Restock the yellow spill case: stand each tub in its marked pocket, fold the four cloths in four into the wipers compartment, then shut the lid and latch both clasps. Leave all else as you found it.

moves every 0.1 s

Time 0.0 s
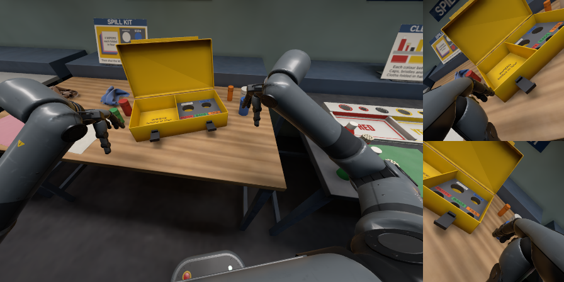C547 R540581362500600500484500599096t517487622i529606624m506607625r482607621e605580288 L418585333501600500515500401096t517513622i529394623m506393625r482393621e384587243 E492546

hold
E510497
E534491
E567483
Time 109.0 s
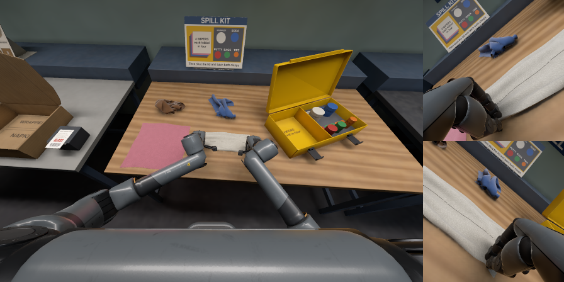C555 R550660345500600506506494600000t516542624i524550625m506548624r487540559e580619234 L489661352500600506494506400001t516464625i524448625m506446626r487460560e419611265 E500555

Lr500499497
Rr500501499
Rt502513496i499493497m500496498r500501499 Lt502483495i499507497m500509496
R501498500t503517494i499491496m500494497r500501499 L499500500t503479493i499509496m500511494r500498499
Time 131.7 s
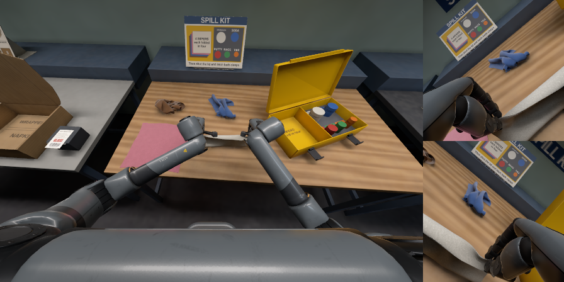C555 R550642354501600509506491599000t517535624i524551625m506552624r486543556e582618244 L488642355500600509494509401000t517463624i524448625m506449625r486457556e417608269 E500555

R499518479507500500500 L498518480507500500500
R499517480507500500500 L499518480507500499500
R498518480508500499500 L499519480508500499500e491505477
R499518479508500499500 L498519480508499500500
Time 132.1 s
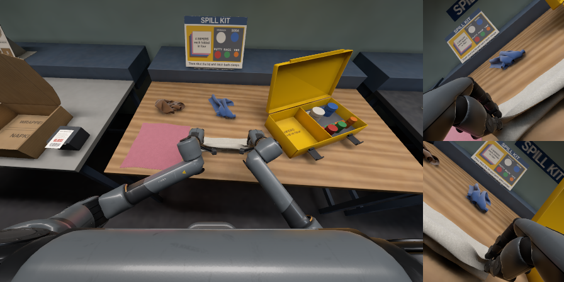C555 R550649346501598520506480598000t517535624i524551625m506552624r486543556e581619229 L488650346501598521494521402000t517463624i524448625m506449625r486457556e413611258 E500555

R499518479508500500500 L498519480507500500500
R498517480507500500500 L498519481507500500500
R498516482507500500500 L499517482507500500500
R499513487505500500500 L499513486506500499500
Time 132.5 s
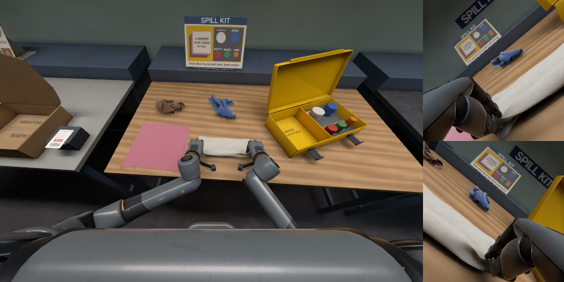C555 R549656338502595531506469595000t517535624i524551625m506552624r486543556e578618216 L487657338501595531495531405000t517463624i524448625m506449625r486457556e411613249 E500555

R500509491504500500500 L499510491504500499500
R500505495 L499506496
hold
L500500500
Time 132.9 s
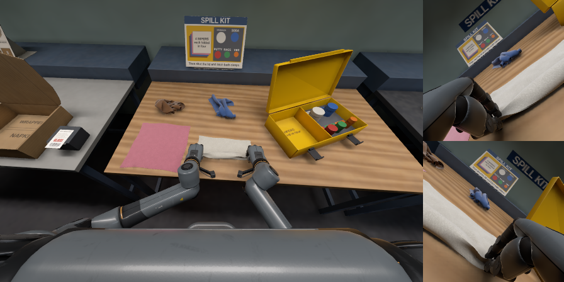C555 R549659335502594534506466594000t517535624i524551625m506552624r486543556e576617211 L487660336502594534495534406000t517463624i524448625m506449625r486457556e411613246 E500555

hold
hold
R500499500t502517494i499493497m500495497r500500501 L500499500t502483494i499508497m500506496
R500498500t500500499i501509502m500510501r500499504 L500498500t501498498i501495500m500493499r500502504
R500498500t500480500i503528501m500527501r500500506 L500498500t500516499i502482501m500482499r500502507
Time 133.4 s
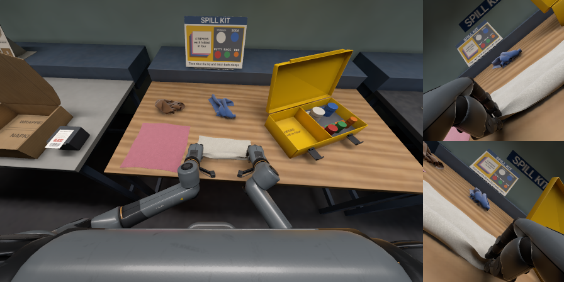C555 R549658335502594534506466594005t517534624i524554626m506558625r487542559e576617211 L487659336502594534495534406001t517463624i524445625m506445624r487458559e411613246 E500555

R500498499t500472499i503535500m500529500r500498508 L500498499t500524500i502475500m500479500r500502509
R500498499t500475499m500522499r500498507 L500498499m500478500
R501498499499499500500t500485499i501514498m500512499 L500498500t500511500i501488499m500487500
R501497500499498499500t500490499 L499498500
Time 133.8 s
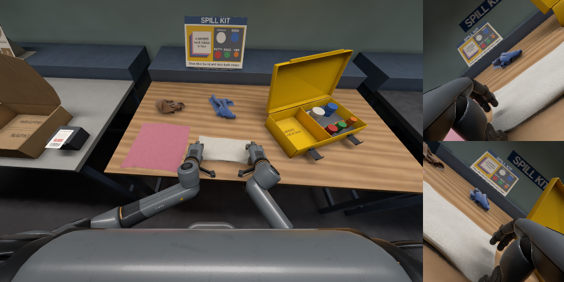C555 R549657335502594534505466594059t517510623i527585625m506585625r487540567e577617211 L487659336502594534495534406047t517485624i526422625m506422624r487459566e411613246 E500555

R501495500498498499500 L499498500
R502491500497496500500t500497500 L498497500498500500500
R503488500496495500500t500501501 L496494499497500500500
R504484500495493499500t500503501e529491513 L493490499497500501500
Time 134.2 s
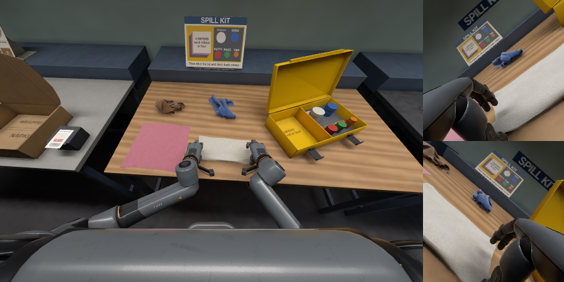C555 R550653335500596529498471596066t517504624i527587625m506587624r487540567e583615214 L486656335502595532495532405050t517486624i527420625m506420624r487459566e410612246 E500555

R504483500494492499500e532489516 L490487499495500501500
R504483500493492499500 L488484499494500500500
R504482499493493499500 L486482499493500500500e486490506
R503482499494493499500 L485481499492500501500
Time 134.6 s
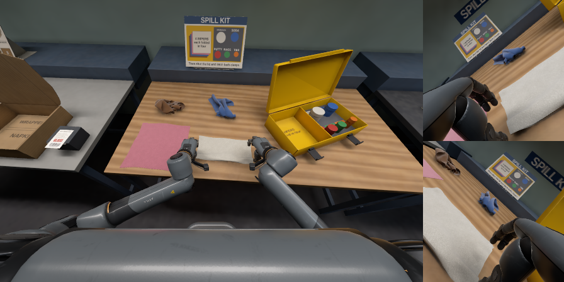C555 R552646334499598520487480597064t517506624i527587625m506587624r487540567e596610220 L480649335502597523495523403050t517486624i527420625m506420624r487459566e405609247 E500555

R503483500494492499500 L485480499492500501500
R504482500493492499500 L485480498492500501500
R504482500493492499500 L486481499493500501500
R504483500494492499500 L486481499493500500500
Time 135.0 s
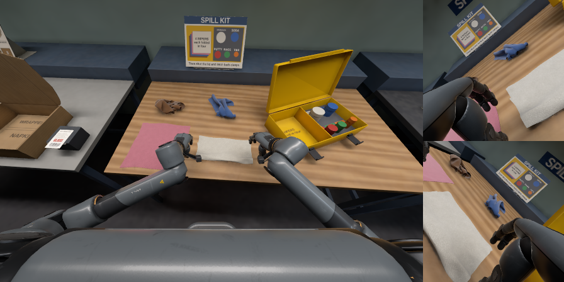C555 R553638334499599510475490596064t517506624i527587625m506587624r487540567e605605227 L474641334501599512495512401050t517486624i527420625m506420624r487459566e400605249 E500555

R503483499494493499500 L486481499492500500500e489487508
R503483499494493499500 L487482499493500501500
R503485499494493499500 L488485499494500501500
R503489500496495500500 L491489499495500500500
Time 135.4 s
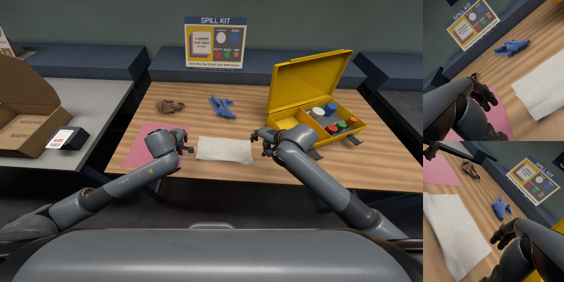C555 R554632333500600503466497594064t517506624i527587625m506587624r487540567e611599234 L469635333500600503495503400050t517486624i527420625m506420624r487459566e396601252 E500555

R502492500497497500500 L494492499
L497495499499500500500
L499499500
R500500500
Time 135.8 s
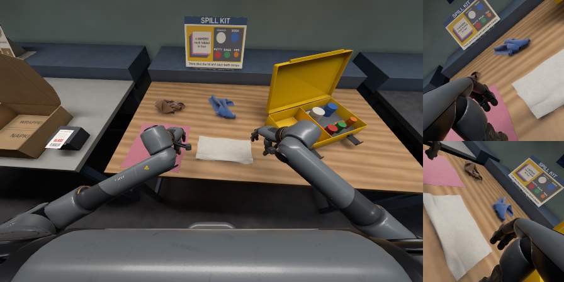C555 R555630333500600500463500593064t517506624i527587625m506587624r487540567e612598235 L467633333500600500495500400050t517486624i527420625m506420624r487459566e395599252 E500555

hold
R500500501500499500500i500498500m500497500
R498501501500498500500t500503500i500497500
R496501502500496500500
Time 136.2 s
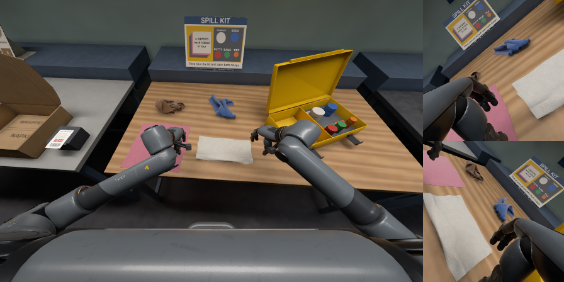C555 R554631333500600500462500592062t517507624i527586625m506585624r487540567e612598236 L467633333500600500495500400050t517486624i527420625m506420624r487459566e395599252 E500555

R493503503500494500500t500501500i500499500
R491504503500492500500t500506500i500497500m500496500r500501498
R488505504500489500500t500499500i500499500m500499500r500501500
R486506506500487501500t500505500i500497500m500498500r500500499
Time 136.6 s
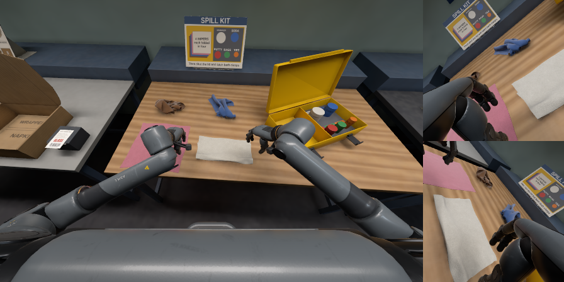C555 R551632335500600500451500587055t517511624i527583625m506582624r487541566e612597240 L467633333500600500495500400050t517486624i527420625m506420624r487459566e395599252 E500555

R484507507500485501500t500499500i500501500m500502500r500500501
R482507507501484501500
R481507507501483501500
R482507507500483501500
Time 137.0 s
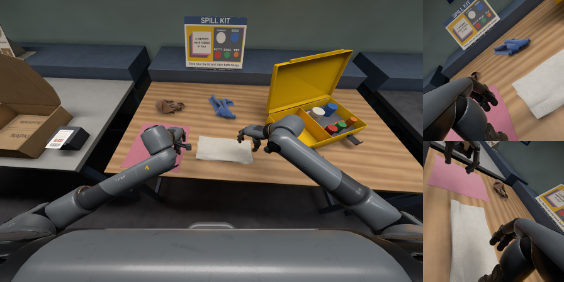C555 R542636338499600501429499571057t517510624i527584625m506584624r487541567e612596247 L467633333500600500495500400050t517486624i527420625m506420624r487459566e395599252 E500555

R482507507500484501500
R482507507500484501500
R482507507500483500500
R482507507500483500500
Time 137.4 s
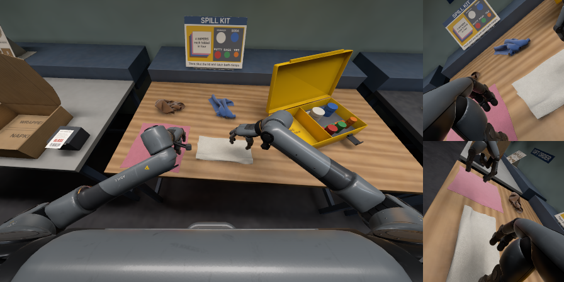C555 R535639341499600500416499554057t517510624i527584625m506584624r487541567e609596257 L467633333500600500495500400050t517486624i527420625m506420624r487459566e395599252 E500555

R482507507500484501500
R482507507500484501500
R482507507501483501500
R482507507501483501500
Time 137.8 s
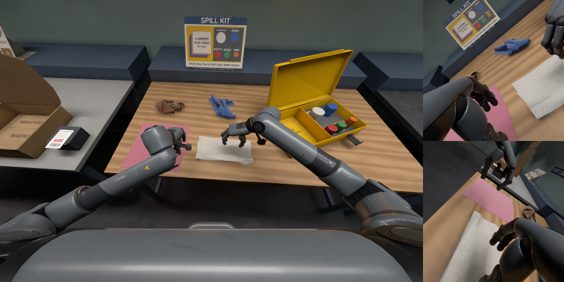C555 R526642344498600501404498527057t517510624i527584625m506584624r487541567e604596267 L467633333500600500495500400050t517486624i527420625m506420624r487459566e395599252 E500555

R482507507500484500500
R483508507500486500500
R486513506500488500500
R490518504500490501500
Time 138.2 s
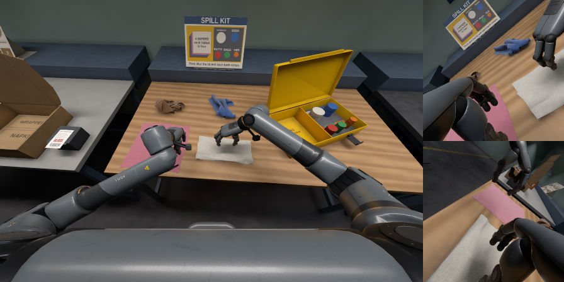C555 R520646347498600500400498509057t517510624i527584625m506584624r487541567e597596275 L467633333500600500495500400050t517486624i527420625m506420624r487459566e395599252 E500555

R495518502
R498517500500498500500
R500513500
R500509500
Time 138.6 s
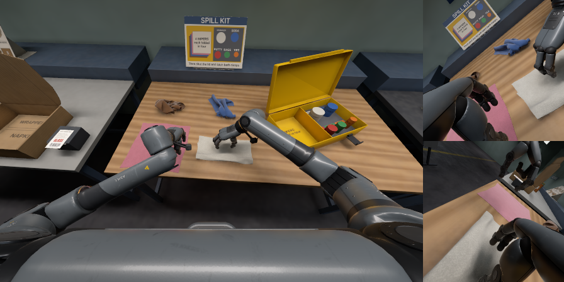C555 R518654347497600500400497504057t517510624i527584625m506584624r487541567e594597277 L467633333500600500495500400050t517486624i527420625m506420624r487459566e395599252 E500555

R500508500
R500507500
R500507499
R500508499
